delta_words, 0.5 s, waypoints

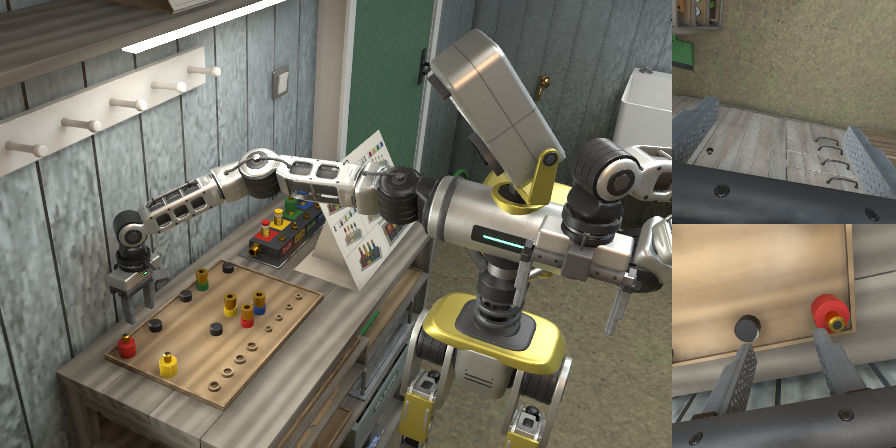R -374 944 1184, 0 100 0, -43 1 -90, 52. L 338 546 728, 0 100 0, 90 0 -44, 110. Base. Camera 1857, 3 51 86, 100 -6 0

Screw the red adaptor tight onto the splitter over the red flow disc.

R right 0 tipaway 0 L away 1 B549500500
